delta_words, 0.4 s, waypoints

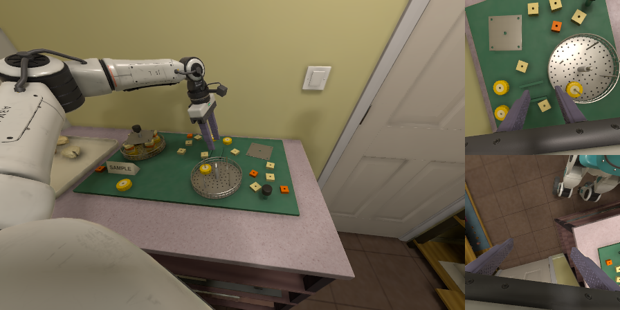R 428 169 39, 0 100 0, -85 0 52, 128. L -73 345 508, 18 98 2, -22 6 -97, 56. Base. Head 32 39. Camera 432, 0 63 78, 100 0 0

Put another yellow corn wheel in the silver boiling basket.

R down 1 L right 27 down 22 away 74 tipnear 1 ccw 24 tipright 10 B500500500
